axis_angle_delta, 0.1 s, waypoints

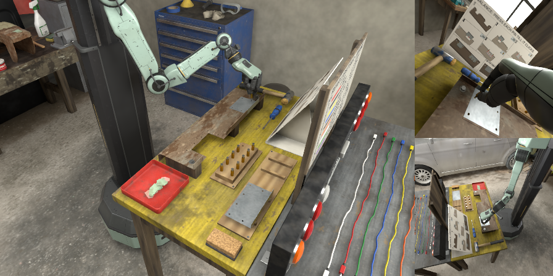R 356 475 913, 9 4 -100, 93 34 10, 0, tips 20 45 148, 22 67 150, 8 54 76, -14 51 67. Base. Camera 1221 -414 1628, -63 46 -63, 60 80 -1

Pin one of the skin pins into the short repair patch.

position: 0.0 -0.1 -0.6; rotation: -0.61 0.67 -0.43 0.8; thumb: 0.4 1.9 -0.7; index: 0.3 -1.9 -0.7; middle: 0.0 -0.1 0.0; ring: 0.0 -0.1 0.1
base: 0.0 0.0 0.0
